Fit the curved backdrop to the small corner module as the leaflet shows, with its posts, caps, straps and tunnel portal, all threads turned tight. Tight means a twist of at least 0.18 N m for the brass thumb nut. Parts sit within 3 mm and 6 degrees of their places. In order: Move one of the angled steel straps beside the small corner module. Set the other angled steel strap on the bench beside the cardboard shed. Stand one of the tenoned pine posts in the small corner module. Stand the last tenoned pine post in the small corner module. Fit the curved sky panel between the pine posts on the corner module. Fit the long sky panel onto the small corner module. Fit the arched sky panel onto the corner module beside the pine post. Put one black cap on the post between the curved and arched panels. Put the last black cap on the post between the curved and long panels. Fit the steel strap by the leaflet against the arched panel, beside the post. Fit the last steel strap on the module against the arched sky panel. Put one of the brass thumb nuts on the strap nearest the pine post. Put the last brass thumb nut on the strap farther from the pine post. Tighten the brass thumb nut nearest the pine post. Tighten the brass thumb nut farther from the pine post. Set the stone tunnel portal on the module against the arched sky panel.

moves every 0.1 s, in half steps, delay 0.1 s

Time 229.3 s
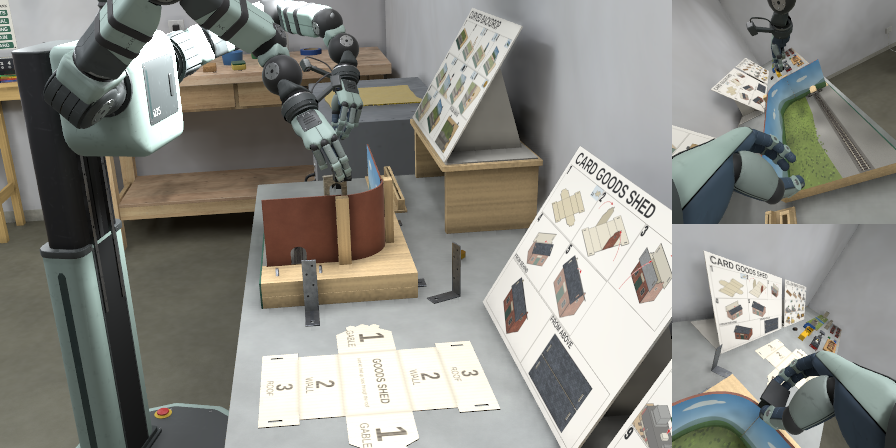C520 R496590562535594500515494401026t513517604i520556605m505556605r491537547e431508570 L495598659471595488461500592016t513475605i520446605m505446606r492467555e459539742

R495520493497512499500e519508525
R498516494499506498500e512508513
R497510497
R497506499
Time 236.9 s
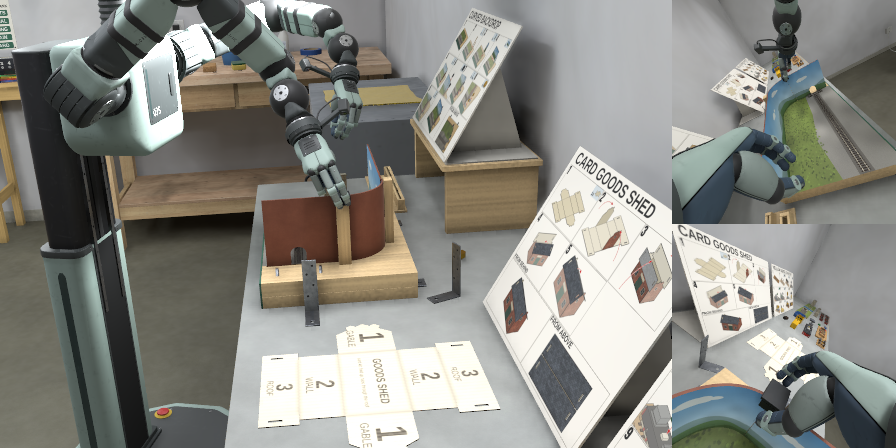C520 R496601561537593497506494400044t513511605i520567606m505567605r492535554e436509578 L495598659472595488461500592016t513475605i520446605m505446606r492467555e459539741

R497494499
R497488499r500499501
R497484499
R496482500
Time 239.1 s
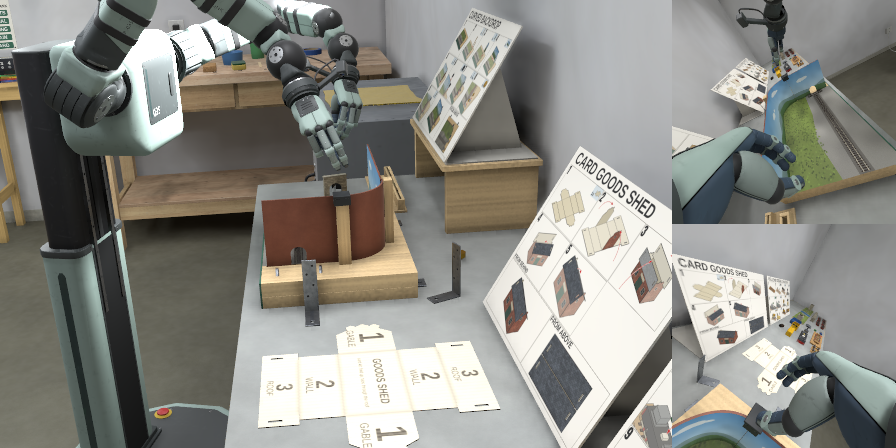C520 R496584561537593497507494400044t513511605i520567606m505567605r492533555e427500577 L495598659472595488461500592016t513475605i520446605m505446606r492467555e458539740

B498468514
B497458518
B497450521
B497443524
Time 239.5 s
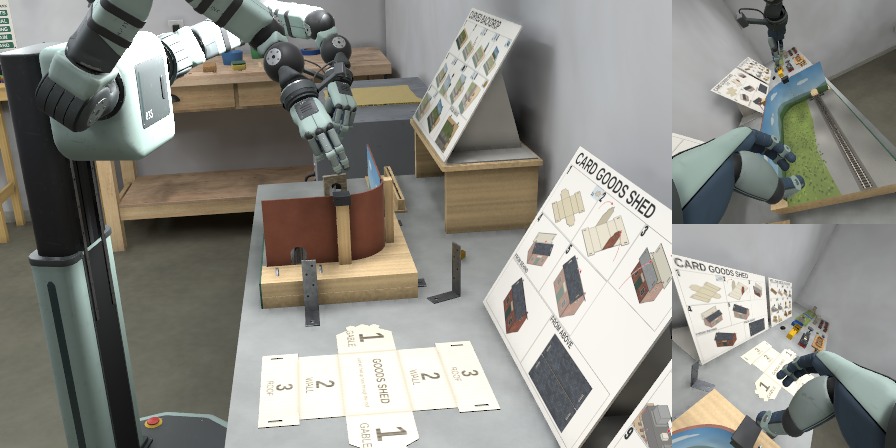C520 R495584552537593499511494401044t513511605i520567606m505567605r492533555e426500562 L490598649472595487456500590016t513475605i520446605m505446606r492467555e449539727

B497439527
B496437528
B496436528
B496436527
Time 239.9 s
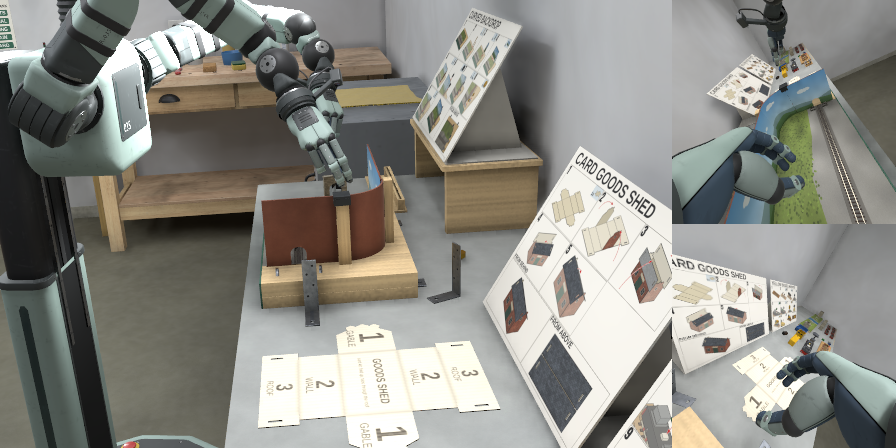C520 R496584535537593502520494402044t513511605i520567606m505567605r492533555e426501540 L483598632473595484449500586016t513475605i520446605m505446606r492467555e434539706

B497439526
B497444525
B497451522
B497458518
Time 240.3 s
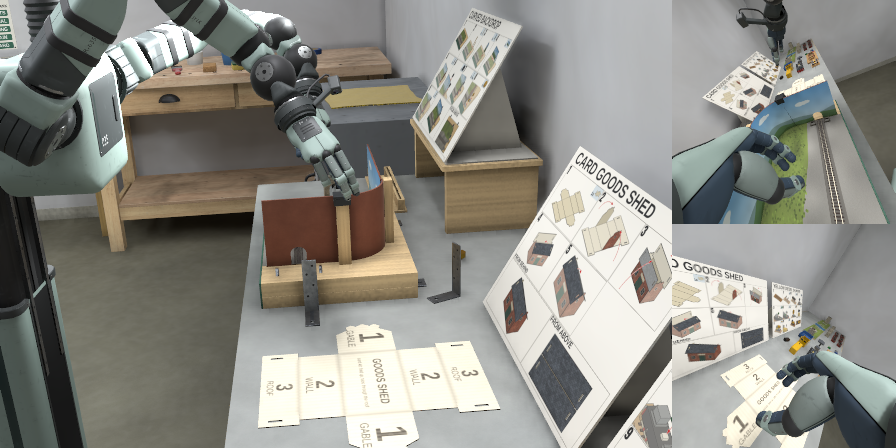C520 R498584519536593505527495404044t513511605i520567606m505567605r492533555e428501520 L477598614475595483442500582016t513475605i520446605m505446606r492467555e424539686

B498467514
B498477510
B499488505
hold
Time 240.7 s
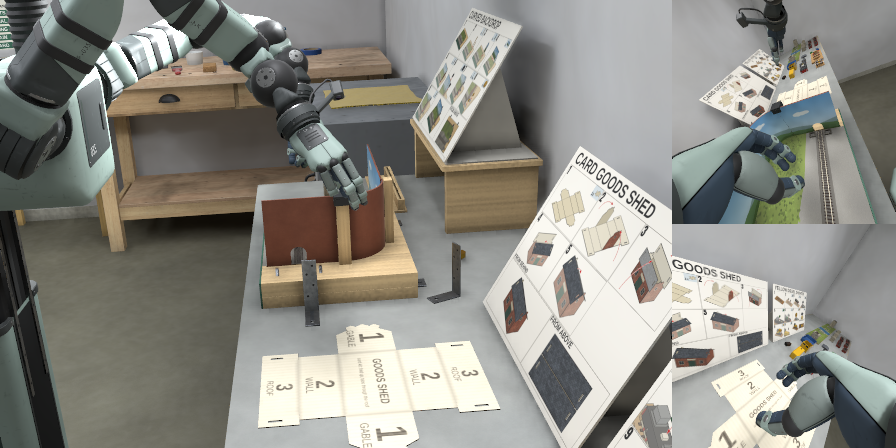C520 R500584511536593507531495405044t513511605i520567606m505567605r492533555e429501511 L475598605475595482439499579016t513475605i520446605m505446606r492467555e419539677

hold
hold
hold
hold
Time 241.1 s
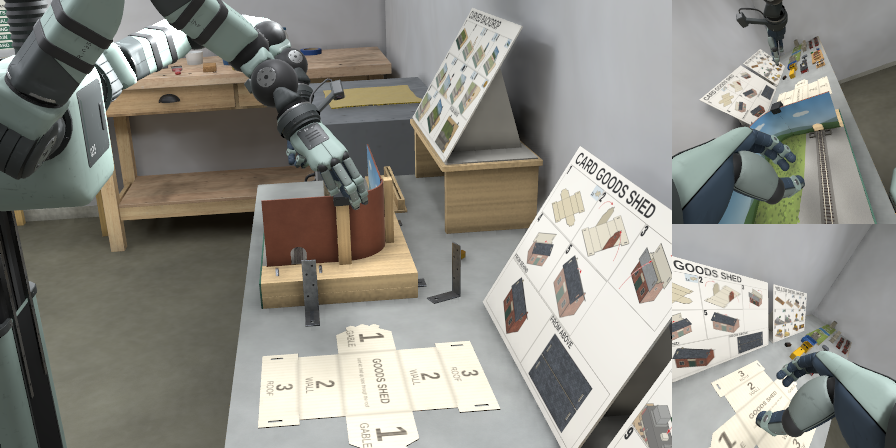C520 R500584512536593506531494405044t513511605i520567606m505567605r492533555e429500512 L475598607475595481439500579016t513475605i520446605m505446606r492467555e419539677

hold
hold
hold
hold
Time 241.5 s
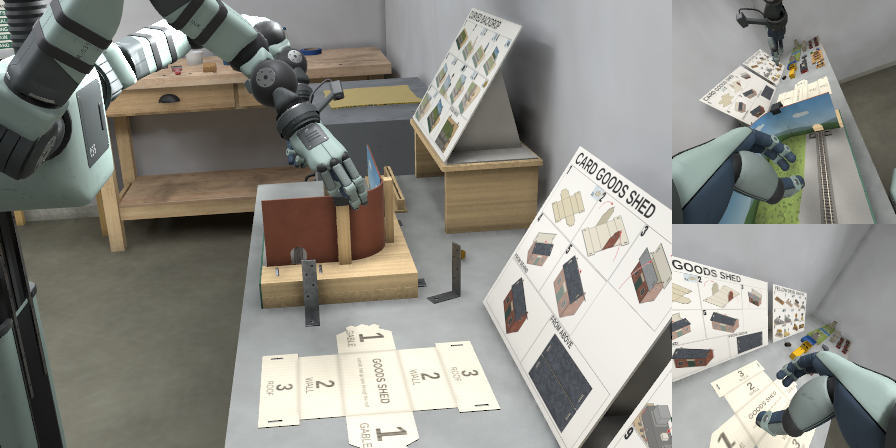C520 R500584511536593507531495405044t513511605i520567606m505567605r492533555e429500511 L475598606475595481439500579016t513475605i520446605m505446606r492467555e419539677

R497500508497492499500 L502504525501494497500t500503500i500497500m500497500
R495502515496482500500 L506512552503488497500t500507500i500493500m500493500
R495502524495474498500 L509518574505484496500t500510500i500490500m500490500
R494502528492470497500 L513520590504482494500t500512500i500489500m500489500
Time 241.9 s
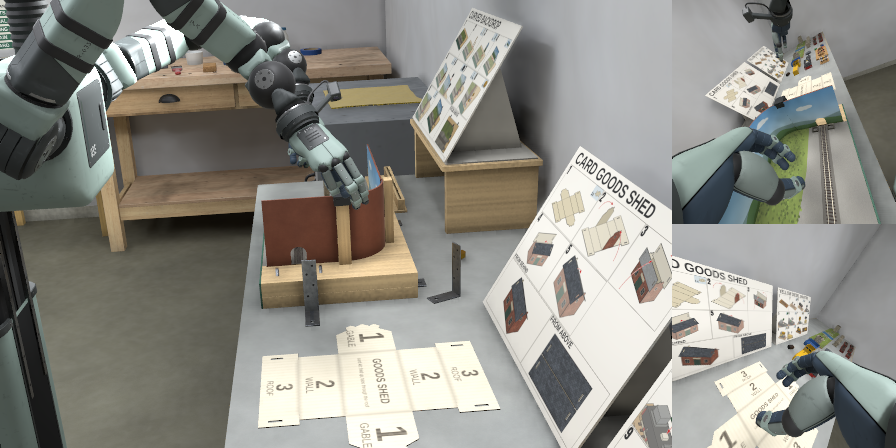C520 R500584514536593508540492409044t513511605i520567606m505567605r492533555e429500511 L476600614478596481434500576024t513479605i520442605m505442606r492467555e415540681

R495502530492466497500 L514522598506480493500
R496502532492464497500 L516524602507478495500
R495504530492466497500 L515524600507478495500
R497504529493466494500 L517524599508478494500
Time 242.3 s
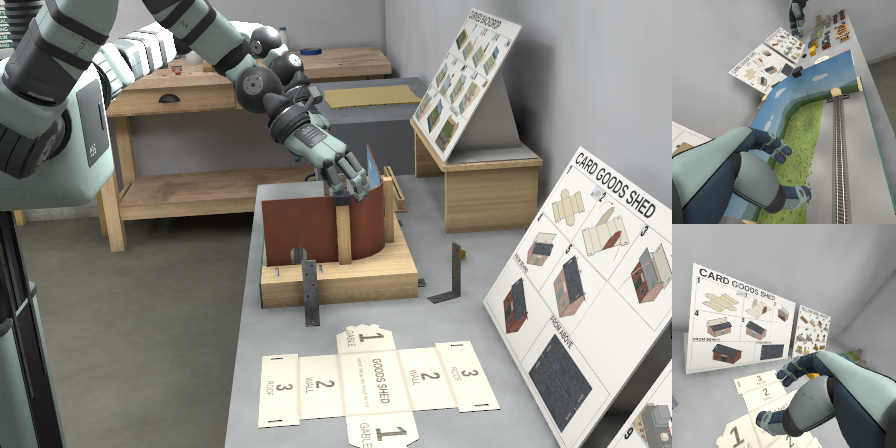C520 R499585522536593511562485423044t513511605i520567606m505567605r492533555e427499511 L480605636485597482423500564043t513489605i520433605m505433606r492467555e406544686

R497504529493466494500 L517524599508478494500
R495504530493466494500 L517524599508480494500e485520511
R495504530495466493500 L515524600507480495500
R496506528495466493500 L514524598507478495500
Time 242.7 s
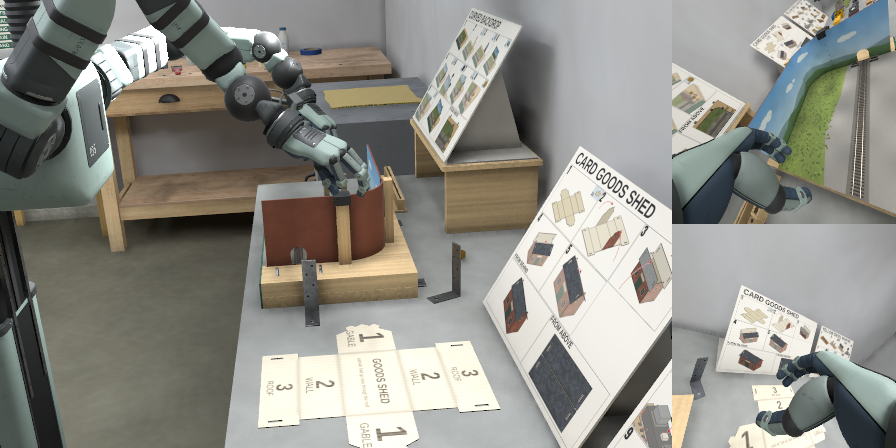C520 R499586529536592515579478442044t513511605i520567606m505567605r492533555e427498510 L484611659491599486414500551044t513489605i520433605m505433606r492467555e402547689

R494510522495466493500 L516524597509478496500
R495514519495464493500 L517522599509478496500
R497520514495464493500 L516522597509478496500
R499524507497466493500 L516524597509478496500
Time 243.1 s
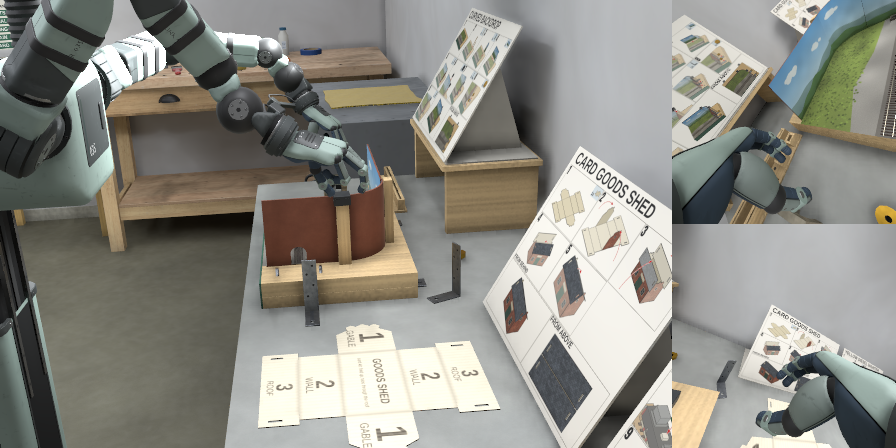C520 R498589535536591521590472466044t513511605i520567606m505567605r492533555e428500503 L488617682496599490407500536044t513489605i520433605m505433606r492467555e403549689

R498526501497466493500e516534433 L519524598509478496500
R497528499498470494500e515540431 L517524595507478497500
R497524497500476494500e510536446 L514534581507478497500
R498516496500480494500e507528460 L510546565508480499500
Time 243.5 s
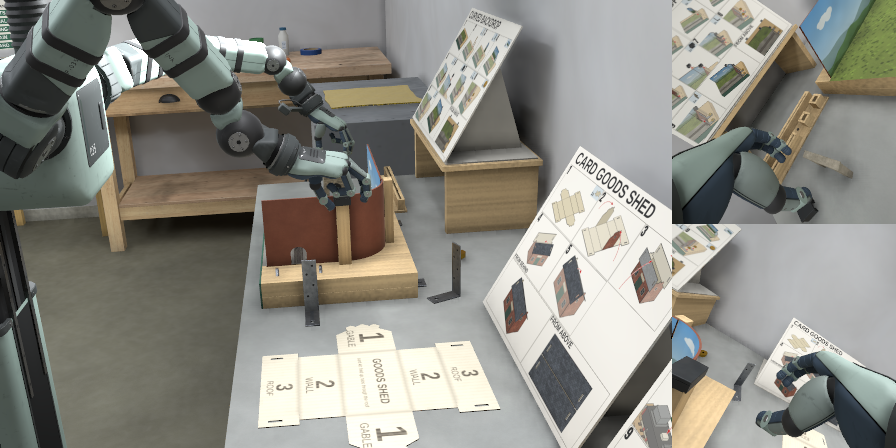C520 R498595536535590527594467489044t513511605i520567606m505567605r492533555e431508489 L492623704499600496402500519044t513489605i520433605m505433606r492467555e409553686

R497508497e506516478 L504550535506486500500
Re504506494 L499546509504492498500
L497528499
R497498499
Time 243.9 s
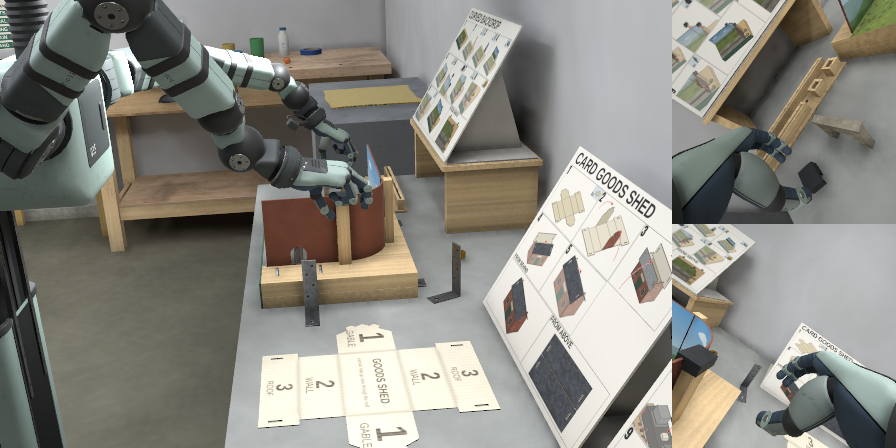C520 R498597536535589529594465495044t513511605i520567606m505567605r492533555e431509486 L493634711499600499401499511044t513489605i520433605m505433606r492467555e412558685

hold
hold
hold
hold
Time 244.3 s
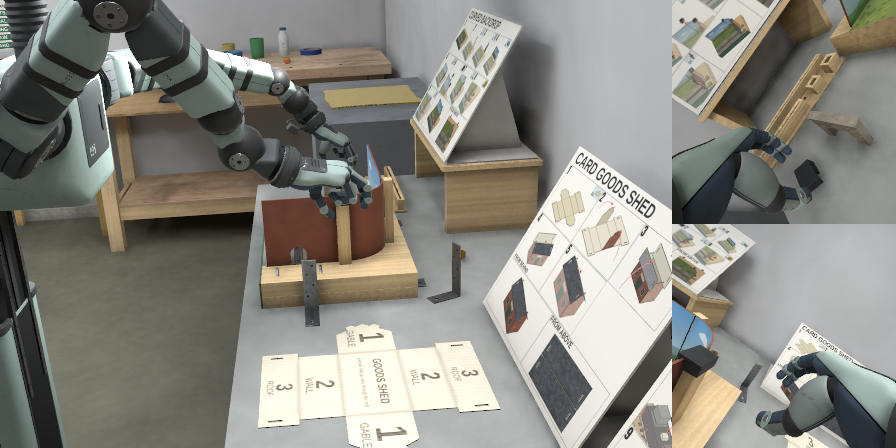C520 R498597536535589529594465495044t513511605i520567606m505567605r492533555e431509487 L493634711500600500401500511044t513489605i520433605m505433606r492467555e412558685

hold
L498496496
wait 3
L497510497502508499500
L497522499503516501500
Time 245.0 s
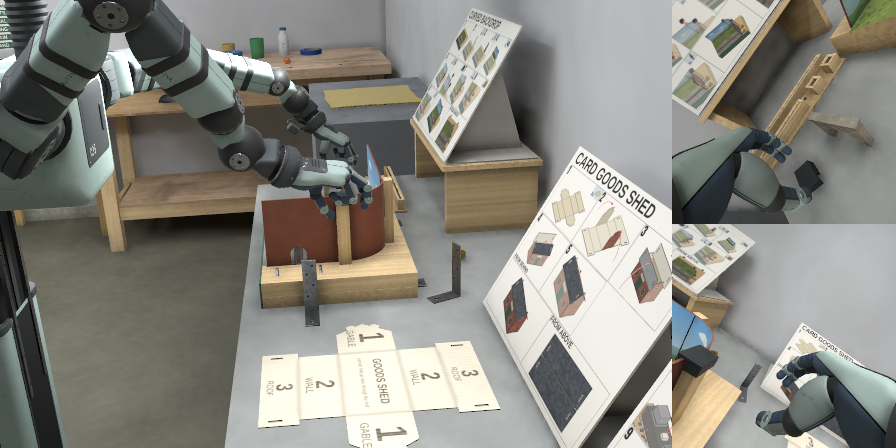C520 R498597536535589529594465495044t513511605i520567606m505567605r492533555e431509487 L493635711500600500401500513044t513489605i520433605m505433606r492467555e412558684

L497532499501516502500
L498536496500510500500
L497522497
L497504499
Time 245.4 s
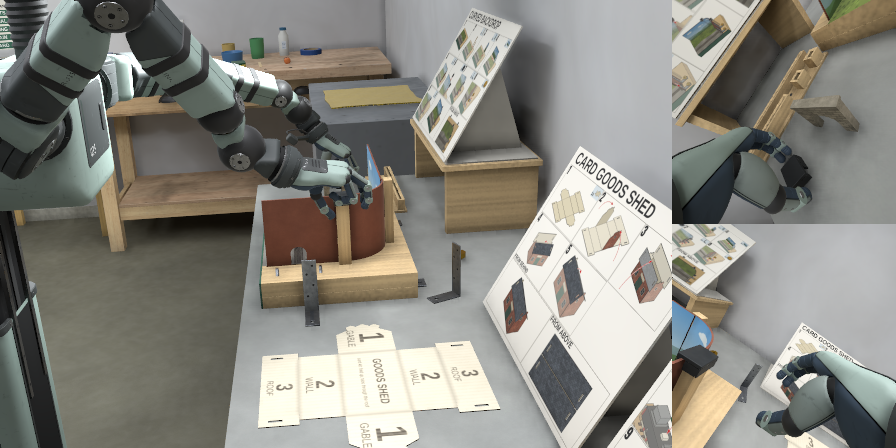C520 R499597536535589529594465495044t513511605i520567606m505567605r492533555e431509487 L493642711499600501402499521044t513489605i520433605m505433606r492467555e416563682

hold
L497496497500502500500
hold
hold
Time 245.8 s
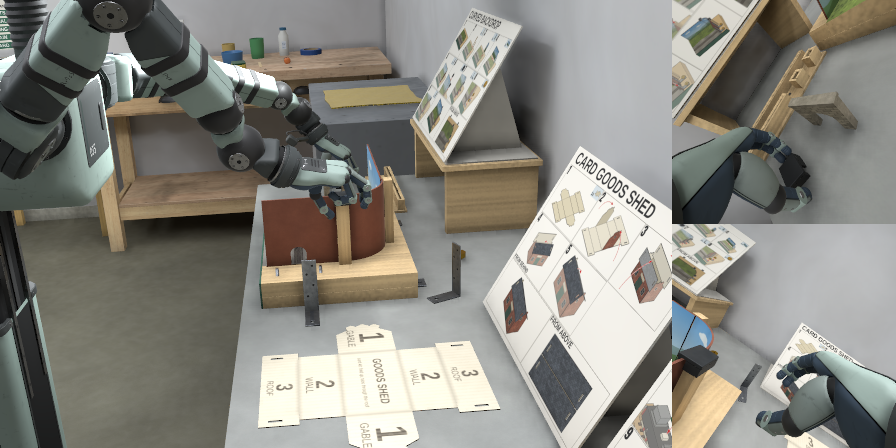C520 R498597536535589529594465495044t513511605i520567606m505567605r492533555e431509487 L493642711499600500402499522044t513489605i520433605m505433606r492467555e417564681

Lt500497500i500502500m500502500
Lt500494500i500505500m500506500
Lt500494500
Lt500495500i500505500m500506500
Lt500496500i500505500m500506500
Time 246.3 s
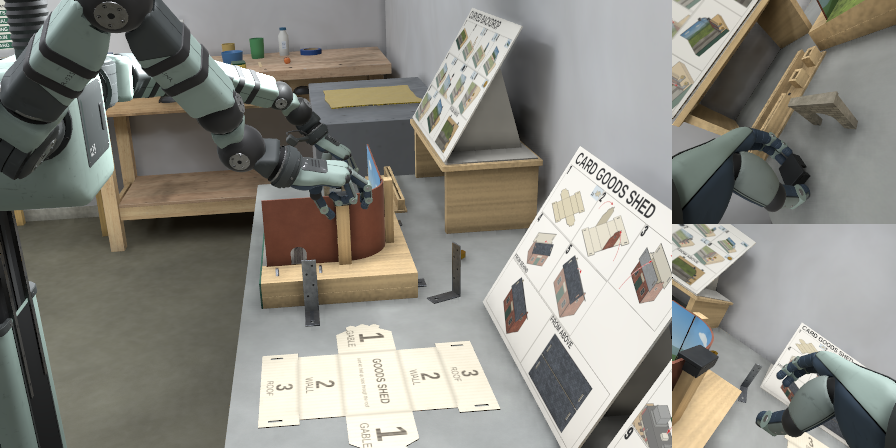C520 R498597536535589529594465495044t513511605i520567606m505567605r492533555e431509487 L493642711499600500402499522035t513485605i520437605m505437606r492467555e417564681

Lt500496500i500505500m500506500
Lt500496500i500505500m500506500
Lt499500500i500505500m500501499
Lt500498499i499500500m500502499
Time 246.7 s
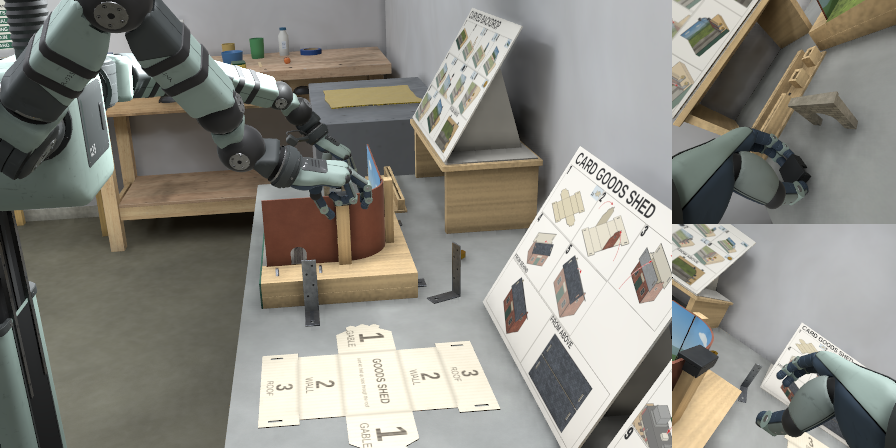C520 R498597536535589529594465495044t513511605i520567606m505567605r492533555e431509487 L493642711499600500402499522027t513482605i520442605m505443606r492467555e417564681

Lt500492498i499501499m500504498r500500499
Lt501487497i499503499m500506498r500500498
Lt501487497i499505499r500500497
Lm500507498
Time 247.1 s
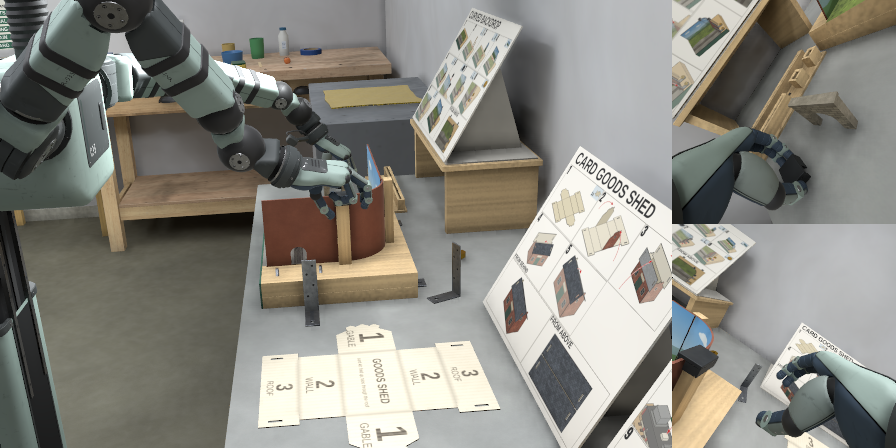C520 R498597536535589529594465495044t513511605i520567606m505567605r492533555e431509487 L493642711499600500402499522026t513481604i520442605m505443605r492466554e417564681

Lt501489498r500500498
Li500505499r500500498
Lr500500498
hold
L498492496m499506498r500500498
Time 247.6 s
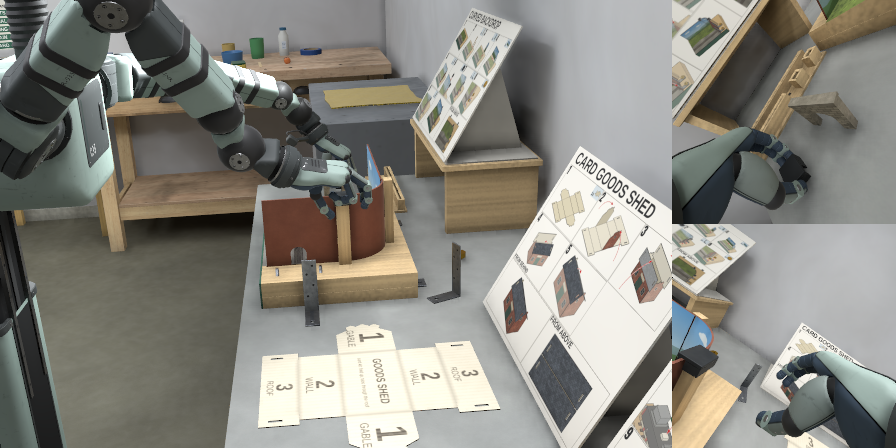C520 R498597536535589529594465495044t513511605i520567606m505567605r492533555e431509487 L493642711499600500402499522025t513481604i520442605m506443605r492466551e417564681

L498472496
L497446499500498500500
L495420498500496500500r500499498
L496404495500496500500
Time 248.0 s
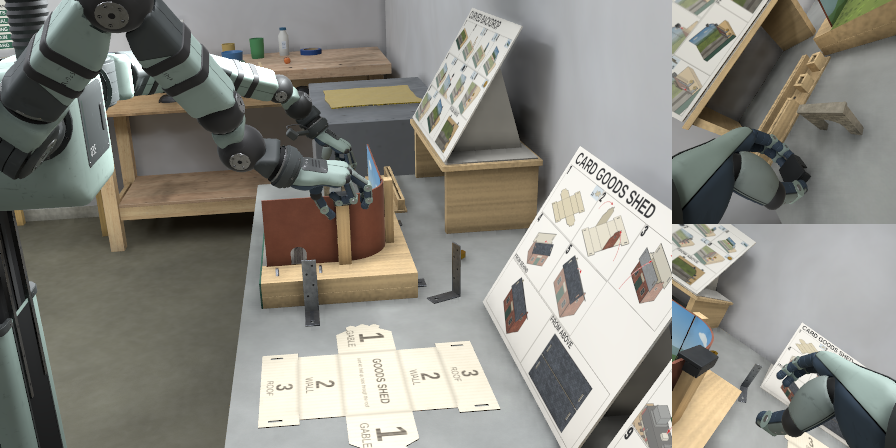C520 R498597536535589529594465495044t513511605i520567606m505567605r492533555e431509487 L493634711499600500402499521025t513481604i520442605m505443605r492466549e414556684

L497398497500496500500
L497396497500496500500e492456501
L499396492500494500500r500499499e495460498
L501396482500494500500
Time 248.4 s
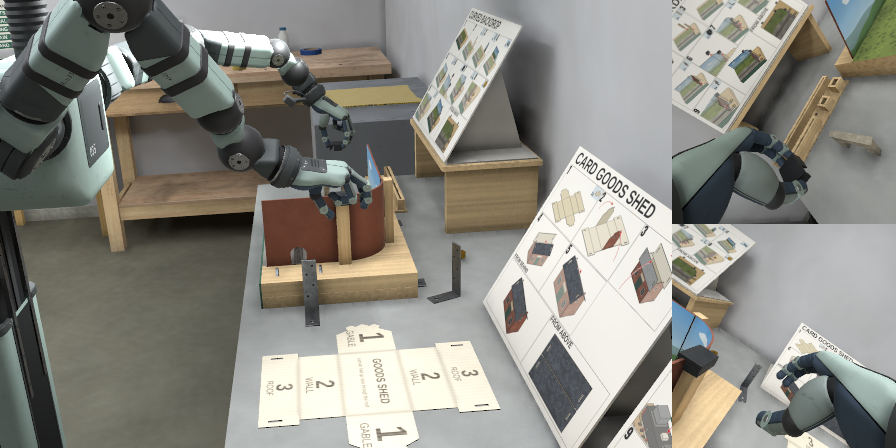C520 R498597536535589529594465495044t513511605i520567606m505567605r492533555e431509487 L493612711500600500402500517025t513481604i520442605m505443605r492465548e410546685

L505410459500494500500
L509428432500494500500
L512454413500496500500
L515476401500496500500
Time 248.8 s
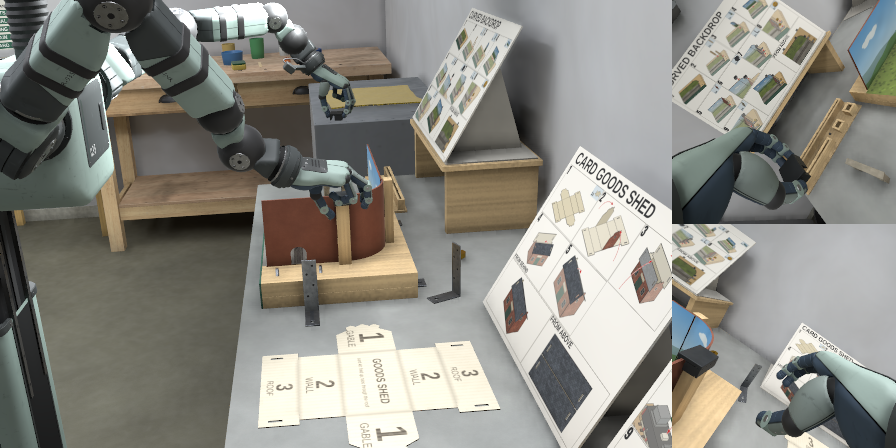C520 R498597536535589529594465495044t513511605i520567606m505567605r492533555e431509487 L496594700500600500401500513025t513481604i520442605m505443605r492465547e407538685

L516492396500494500500
L516498396
L518498395498496501500
L516498396498494501500
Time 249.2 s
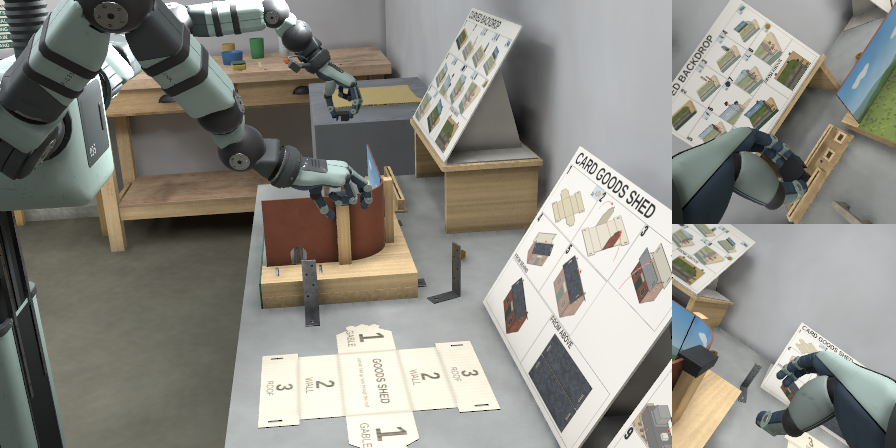C520 R498597536535589529594465495044t513511605i520567606m505567605r492533555e431509487 L500593678500600500400500510025t513481604i520442605m505443605r492465547e409536683

L516498396500496500500e536492477
L515498394500496500500
L516498396500496500500
L516498398500496500500t500489498r500499500
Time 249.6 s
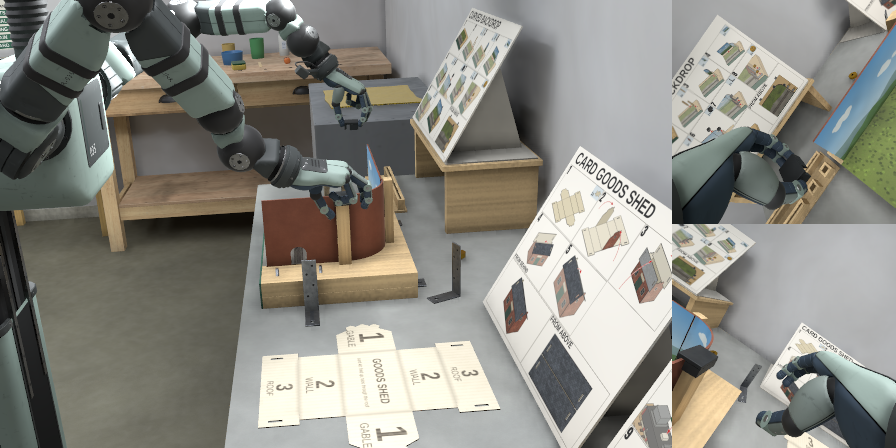C520 R498597536535589529594465495044t513511605i520567606m505567605r492533555e432509487 L504593655499600500400499506025t513481604i520442605m505443605r492465547e417533677

L516498396500496500500
L515498394500496500500
L514498397499494498500e551490440
L515498399499494498500e551494434
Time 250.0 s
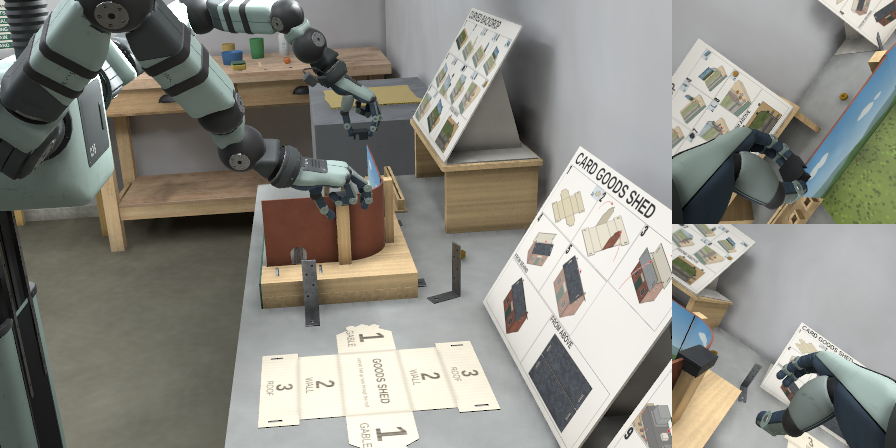C520 R498597536535589529594465495044t513511605i520567606m505567605r492533555e431509487 L508593632499600500400499502025t513481604i520442605m505443605r492464547e428529665

L516498398500496500500e551494425
L516498398500496500500e550494417
L516498396500496500500e544496413
L515498399500496500500e539500410
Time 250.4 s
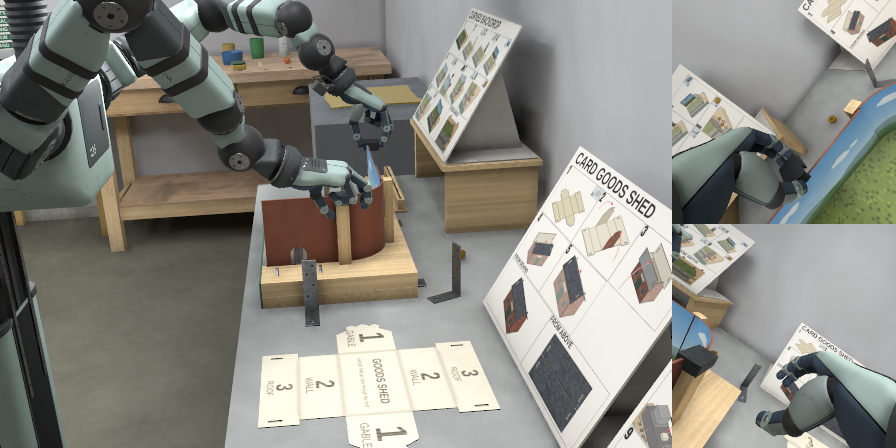C520 R498597536535589529594465495044t513511605i520567606m505567605r492533555e431509487 L513593610500600500400500498025t513481605i520442605m505443605r492464547e438528648

L514498401500496500500
L511500411499496498500
L506508441
L503516471500498500500
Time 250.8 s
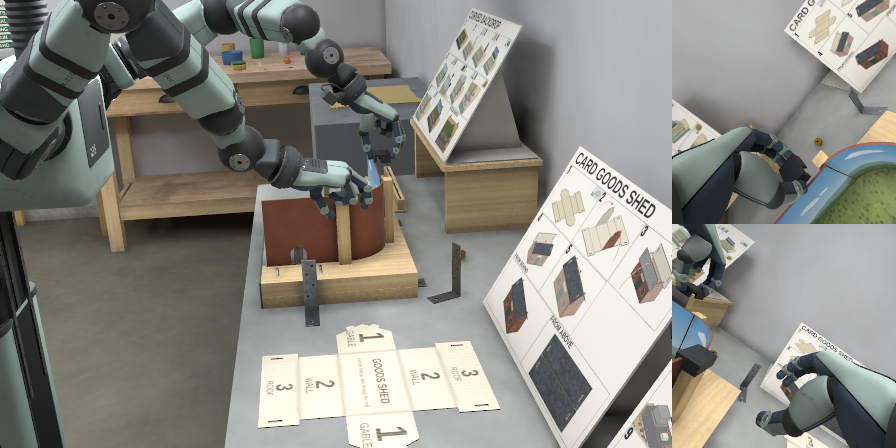C520 R498597536535589530594465495044t513511605i520567606m505567605r492533555e431509487 L516593589500600500400500496025t513481605i520442605m505443605r492464547e444528631

L502516488
L498510496
L497504499
hold
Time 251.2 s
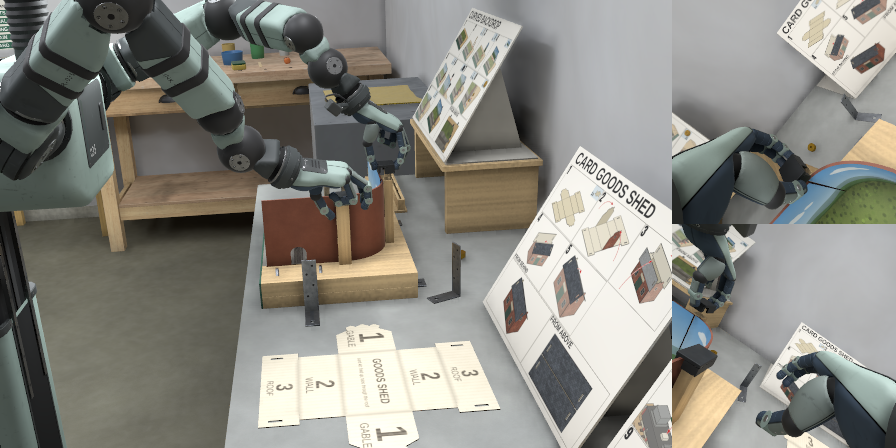C520 R498597536535589530594465495044t513511605i520567606m505567605r492533555e431509487 L517596586499600500400499495025t513481605i520442605m505443605r492464547e445529628

hold
hold
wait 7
L497500503
hold
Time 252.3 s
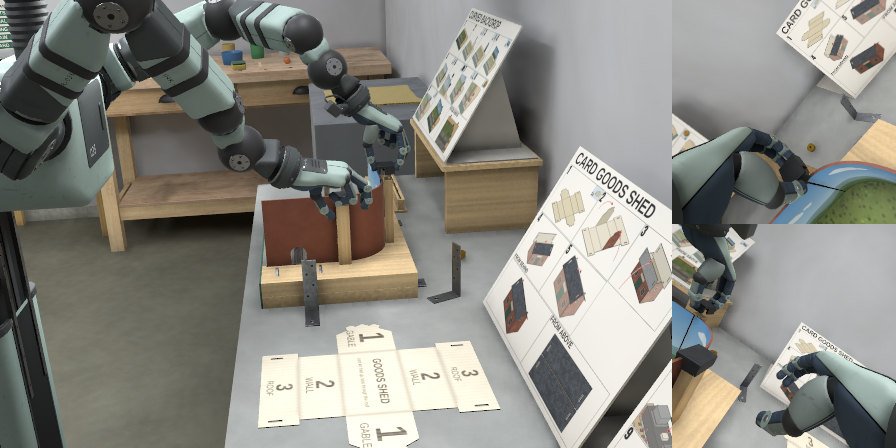C520 R498597536535589530594465495044t513511605i520567606m505567605r492533555e431509487 L517596586499600500400499495025t513481605i520442605m505443605r492464547e445530629

L497500503
hold
hold
L494500502500500496500
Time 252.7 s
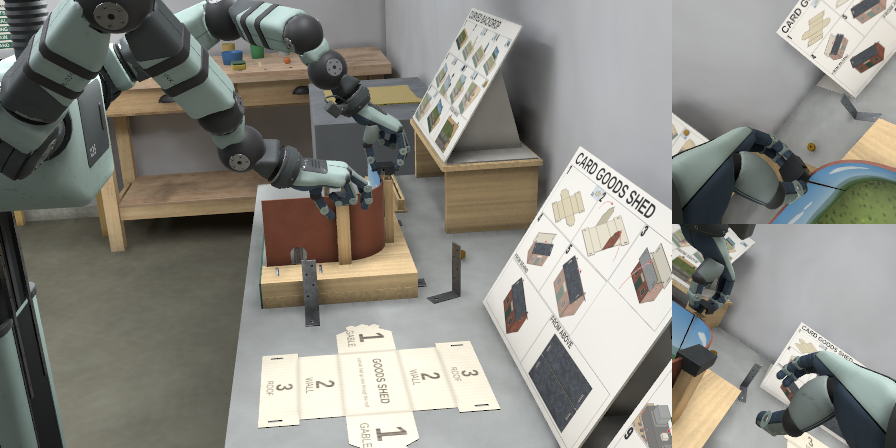C520 R498597536535589530594465495044t513511605i520567606m505567605r492533555e431509487 L517596586499600500400499495025t513481605i520442605m505443605r492464547e444530629

L494500500501500491500
L494500500501500491500
L494500500499500492500
L494502502499502492500
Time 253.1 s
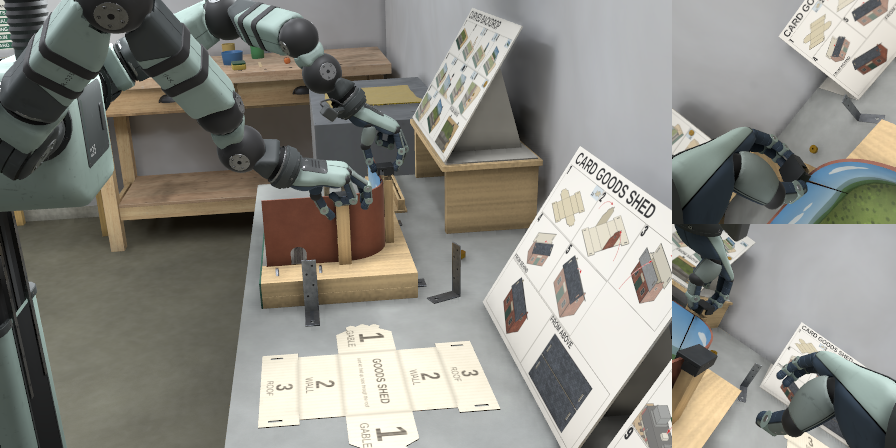C520 R498597536535589530594465495044t513511605i520567606m505567605r492533555e431509487 L516597586506600500400506495025t513481605i520442605m505443605r492464547e444529631

L494502502500502489500
L494502500500500489500
L494500500501500491500
L494502502499502492500
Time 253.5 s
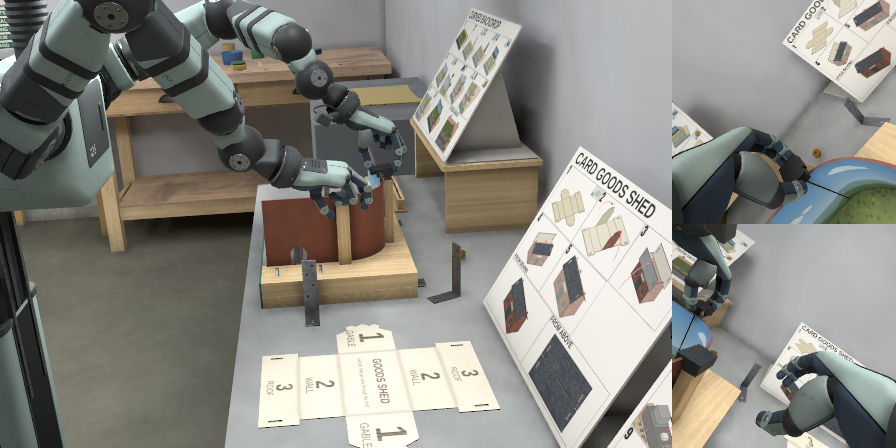C520 R498597536535589530594465495044t513511605i520567606m505567605r492533555e431509487 L516597586513599500401513496025t513481605i520442605m505443605r492464547e444529633

L494506502500502494500
L496508502
L500506500
L500504500
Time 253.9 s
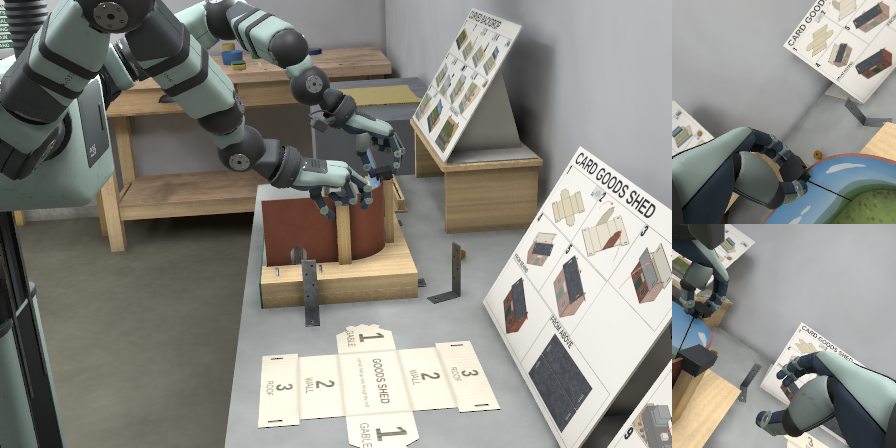C520 R498597536535589530594465495044t513511605i520567606m505567605r492533555e431509487 L516599586516599500401516497025t513481605i520442605m505443605r492464547e444530634

L500502500499500503500
L498500501500500504500
L498498501500500504500
L499498503500500504500
